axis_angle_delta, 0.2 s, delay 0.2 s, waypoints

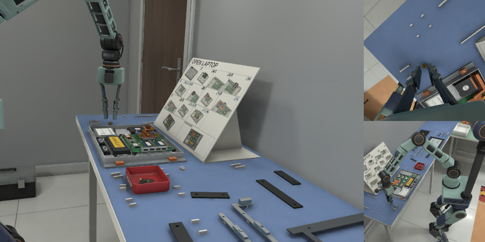R 534 144 38, 0 0 -100, 77 -63 0, 22. Base. Camera -89 -987 329, 65 73 -23, 76 -65 7

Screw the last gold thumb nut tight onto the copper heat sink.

position: 0.1 -0.1 -0.3; rotation: 0.31 -0.15 -0.94 0.2; gripper: 2.1
base: 0.0 0.0 0.0
